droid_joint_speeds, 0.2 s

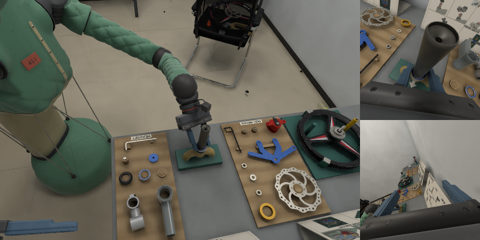R joints 141 -8 111 112 -64 -97 73, 699 -599 448, 91 33 -23, 30 -94 -16, 110. L joints 58 15 -52 102 -133 74 16, 831 -163 94, 47 -57 -67, -77 -63 0, 40. Torso joints 505. Base. Camera 816 -568 772, -10 58 -81, 97 23 5

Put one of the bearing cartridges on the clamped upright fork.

[0.00, 0.00, 0.00, 0.00, 0.00, 0.00, 0.00, 0.00, -0.02, 0.00, -0.01, -0.01, -0.02, -0.03, -0.01, 0.73, 0.000, 0.000, 0.000, 0.00]
